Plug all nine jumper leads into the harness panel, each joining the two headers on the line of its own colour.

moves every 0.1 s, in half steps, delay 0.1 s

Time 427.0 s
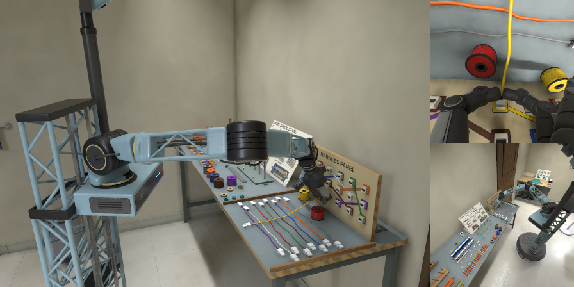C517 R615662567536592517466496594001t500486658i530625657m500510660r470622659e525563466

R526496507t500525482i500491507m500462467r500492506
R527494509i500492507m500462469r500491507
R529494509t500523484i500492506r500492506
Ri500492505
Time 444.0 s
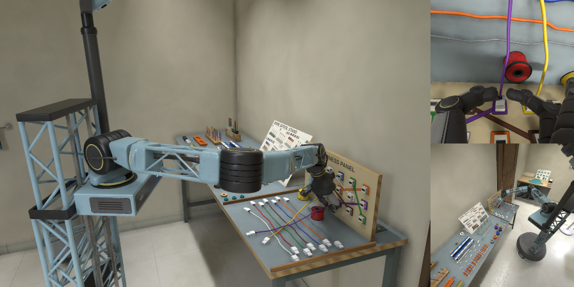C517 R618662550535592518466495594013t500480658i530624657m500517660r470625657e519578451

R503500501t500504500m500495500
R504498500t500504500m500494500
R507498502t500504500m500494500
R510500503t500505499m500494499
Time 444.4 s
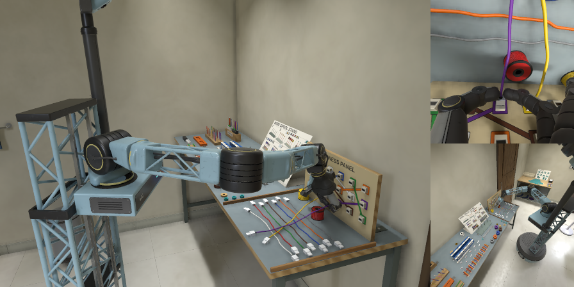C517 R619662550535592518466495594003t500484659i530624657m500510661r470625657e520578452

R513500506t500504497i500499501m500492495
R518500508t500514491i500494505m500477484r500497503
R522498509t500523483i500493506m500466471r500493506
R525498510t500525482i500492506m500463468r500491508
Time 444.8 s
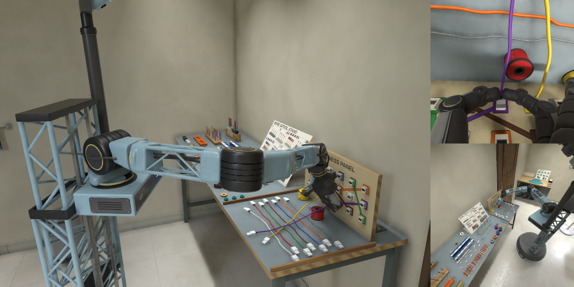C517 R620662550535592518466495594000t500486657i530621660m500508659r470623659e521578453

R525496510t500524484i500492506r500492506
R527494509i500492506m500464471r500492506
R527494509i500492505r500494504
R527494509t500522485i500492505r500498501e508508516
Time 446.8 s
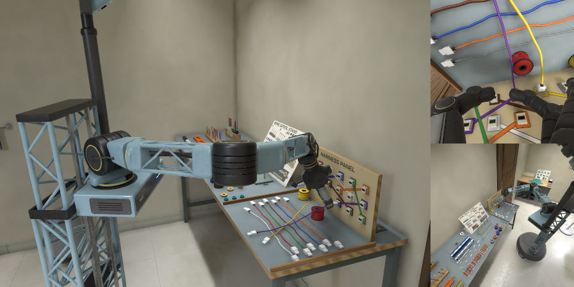C517 R611652539540591504505494600025t500475657i530625657m500523660r470625657e515570444

R453500430498576501500e493484494
R449500427498580501500e493484494
R448500423498586501500e497490497
R446504418498590501500e497494497
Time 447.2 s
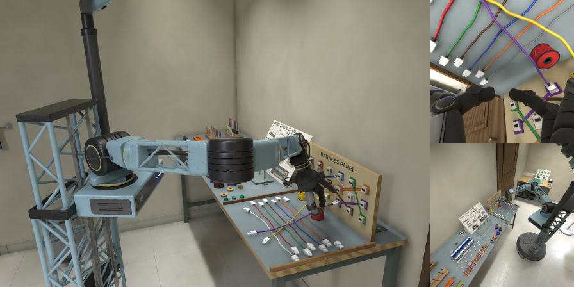C517 R599652521536591479562494578025t500475657i530625657m500523660r470625657e512566441

R446508418498590501500e496498495
R453532432496574501500e501520497
R467562450497554503500e503538497
R481572471497532503500e508542504
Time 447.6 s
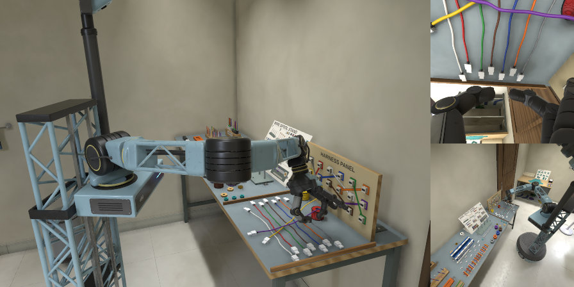C517 R589654507521591463593493536025t500475657i530625657m500523660r470625657e511567439

R491556486498516501500e505532502
R494530496e503516501
Re500508500
R500500500
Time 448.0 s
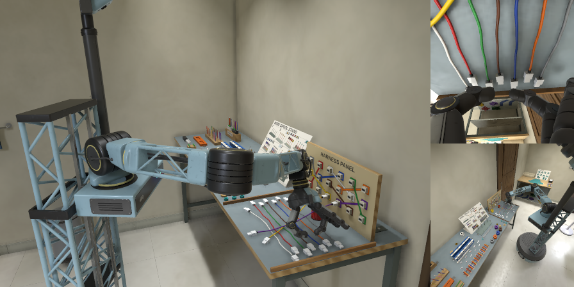C517 R587666503514590460598494521025t500475657i530625657m500523660r470625657e512574439

hold
hold
hold
R498506501500492500500
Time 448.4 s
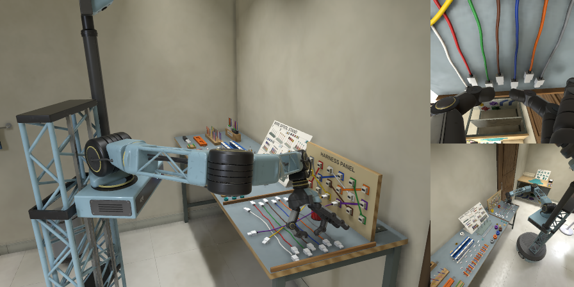C517 R587666503514590460598494521025t500475657i530625657m500523660r470625657e512574439

R496512500500484500500
R495520498500480500500
R495528498500480500500
R497536499500486500500
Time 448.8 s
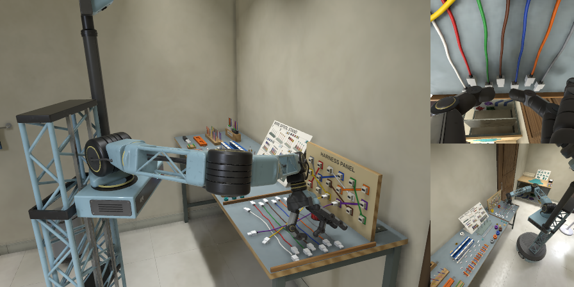C517 R586668503518590461595494530025t500475657i530625657m500523660r470625657e511574438

R500536496500492500500
R500532496e500520496
R500522496e498522494
R499514498t500500501e499512498
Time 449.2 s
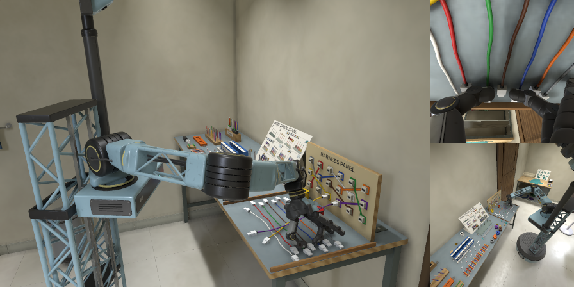C517 R586676502520590462593495537025t500475657i530625657m500523660r470625657e510578437

hold
R502510499
Rt500500503i500501499
hold
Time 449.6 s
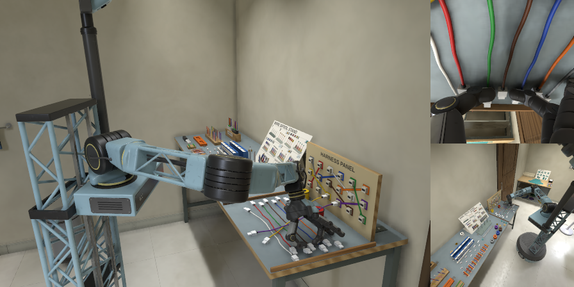C517 R586676502520590462593495537024t500476656i530625657m500523660r470625657e510578437

Rt500498502i500499500m500498500
Ri500499501m500495500
R504512499
Rm500495500
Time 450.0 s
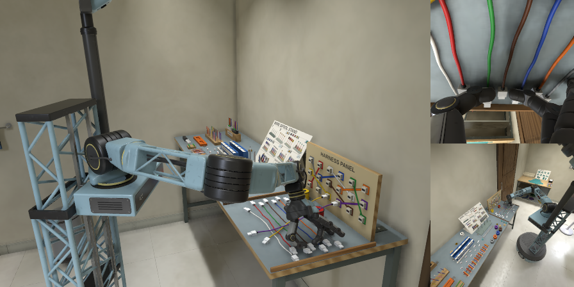C517 R586676502520590462593495537022t500475656i530625656m500520660r470625657e511578437

Rm500495500
Rm500495500
Rm500495500
Rm500495500
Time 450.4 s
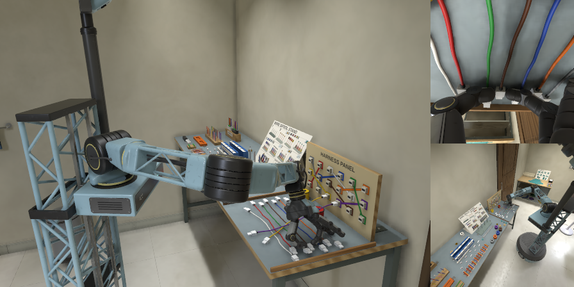C517 R586676502520590462593495537017t500475656i530625656m500515660r470625657e511578437

Rt500504501i500499501m500493497r500499501
R502508499t500514495i500496504m500479486r500494505
R502504499t500524488i500492507m500467473r500493506
R502492499t500527486i500491508m500464470r500492506
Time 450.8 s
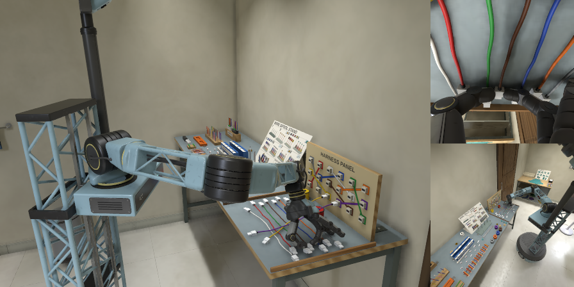C517 R586676502520590462593495537012t500476656i530624657m500511659r470622659e510578437

R502478499t500527485i500491507r500492506
R499464498t500527484i500490507m500463469r500492506e497482497
R499456498t500524486i500491506m500465472r500492505e493480492
R500460500t500520488i500493505m500468476r500492505
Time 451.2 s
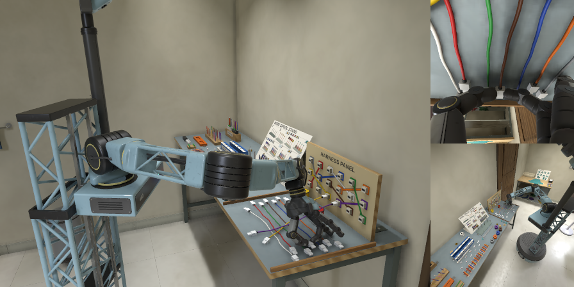C517 R586672502520590462593494537010t500478657i530612668m500512660r470613666e510575436

R500470500t500517490i500496503m500472481r500492505
R501482502t500514492m500477485r500492505
Rt500513494i500502499m500479487r500492505
Ri500503498r500491504
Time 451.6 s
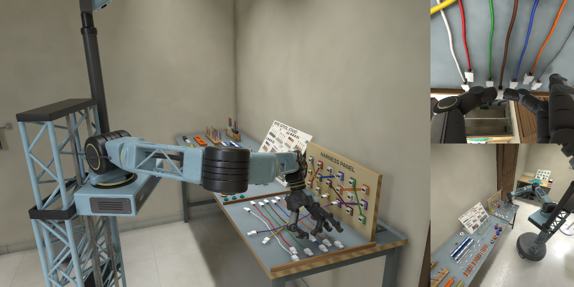C517 R586665502521590462593494537010t500478658i530603674m500512661r470602673e509571436

hold
Rt500513493i500509493r500510494
Rr500524485
Rr500524485
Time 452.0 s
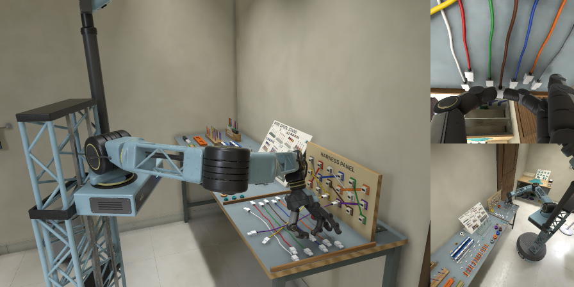C517 R586665502520590462593494537010t500478658i530605672m500512661r470602673e509571436

Ri500510493r500518487
Rr500510491
Ri500509493
Ri500510491
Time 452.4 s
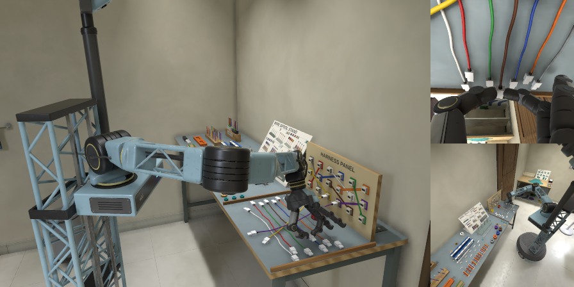C517 R586665502520590462593494537010t500478658i530614666m500512661r470624657e509571436

Ri500510492
hold
hold
R505496483
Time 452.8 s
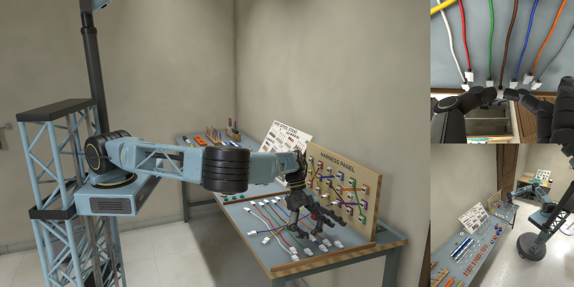C517 R586666502520590462593494537010t500478658i530621661m500512661r470626655e509571436

R511490462e484496480
R522484432497500499500e473492467
R529480410e467484463
R533474394497500499500e461480459
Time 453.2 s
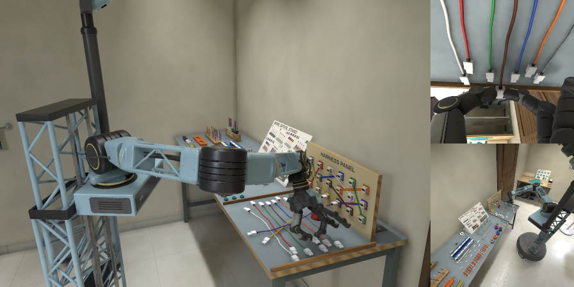C517 R589663492521590461593494537010t500478658i530622659m500512661r470626655e504569430

R537468386497500499500e459476460
R537458386497500499500e461474463
R536450391497500499500e462474467
R532438396e467470474
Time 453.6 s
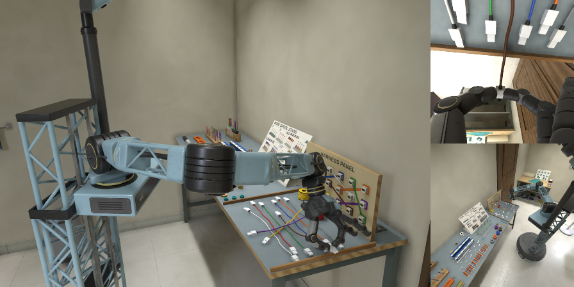C517 R596657471521589460593495537010t500478658i530622659m500512661r470626655e498565424

R530426403e466464476
R527408422e470458483
R520396439499498498500e473446491
R512384468497496499500e478440499
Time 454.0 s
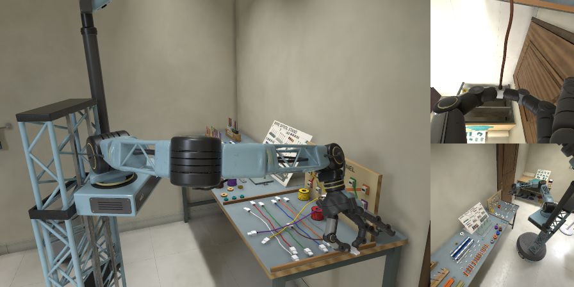C517 R602642451521589460593495537010t500478658i530622659m500512661r470626655e491558419

R502376489497496499500e482440504
R496376512500494500500e485436510
R490380529500492500500e486436514
R482394556500486500500e488442515
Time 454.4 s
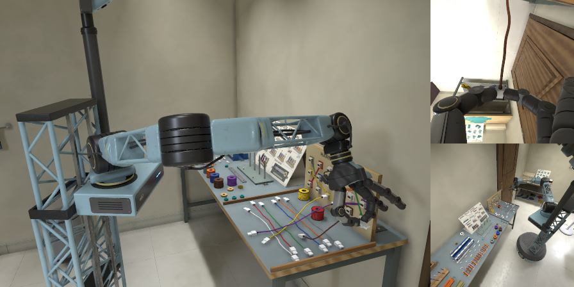C517 R603613449523589461591494541010t500478658i530622659m500512661r470626655e486542420

R475408577498482501500e489448517
R470422592500480500500e494454519
R466432598500476500500e493460515
R452440590500466500500e477466500
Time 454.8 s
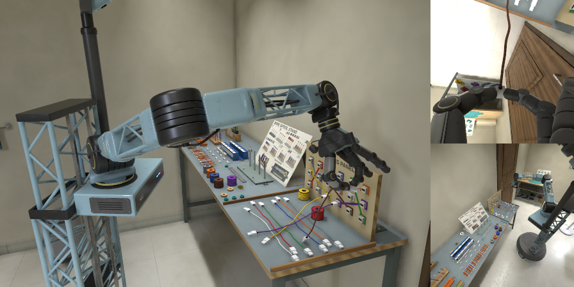C517 R598594465529589464584494553010t500478658i530622659m500512661r470626655e483531423

R440444574501454502500e456474480
R425454545501442502500e429492454
R420464519500434500500e411512433
R416476503502430499500e404534425
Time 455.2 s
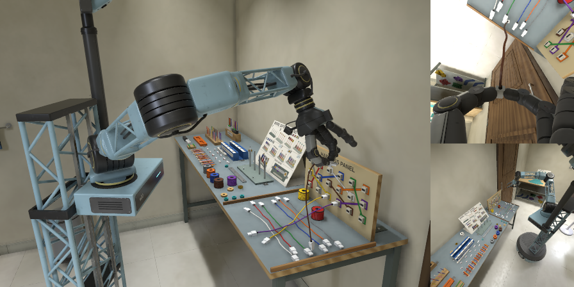C517 R585583479540589476560495580010t500478658i530622659m500512661r470626655e470529415

R416482499503430501500e406548426
R418488509501432502500e419556436
R421492523501434502500e436560447
R424500541501440502500e455560459
